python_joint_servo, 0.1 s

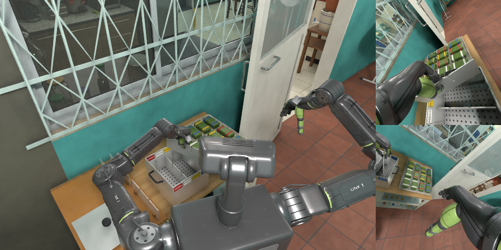R joints 23 104 20 112 105 -90 26, 345 -402 450, 0 0 -100, 100 0 0, 96, tips 15 -12 123, 21 106 124, 4 106 125, -13 107 122, -28 104 102. L joints 81 20 -74 83 70 -60 12, 572 -34 223, 7 -6 -100, -64 76 -9, 0, tips 15 -39 124, 23 -53 126, 6 -53 125, -10 -43 56, -22 -41 51. Torso joints 337. Base. Camera -328 207 1089, 75 -21 -62, -28 -96 -1
right.servo_j([0.398, 1.815, 0.352, 1.951, 1.826, -1.572, 0.453])
right.gripper.move(0.096)
right.move_thumb(0.015, -0.012, 0.123)
right.move_index(0.021, 0.106, 0.124)
right.move_middle(0.004, 0.106, 0.125)
right.move_ring(-0.013, 0.107, 0.122)
right.move_little(-0.028, 0.104, 0.102)
left.servo_j([1.417, 0.350, -1.293, 1.448, 1.229, -1.050, 0.216])
left.gripper.move(0.000)
left.move_thumb(0.015, -0.039, 0.124)
left.move_index(0.023, -0.053, 0.126)
left.move_middle(0.006, -0.053, 0.125)
left.move_ring(-0.010, -0.043, 0.056)
left.move_little(-0.022, -0.041, 0.051)
torso.move(0.337)
base.move(0.000, 0.000, 0.000)

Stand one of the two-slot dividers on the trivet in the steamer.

left.servo_j([1.390, 0.360, -1.303, 1.466, 1.191, -1.013, 0.216])
left.move_thumb(0.017, -0.049, 0.120)
left.move_index(0.022, -0.047, 0.124)
left.move_middle(0.006, -0.050, 0.123)
left.move_ring(-0.010, -0.043, 0.055)
left.move_little(-0.021, -0.041, 0.051)
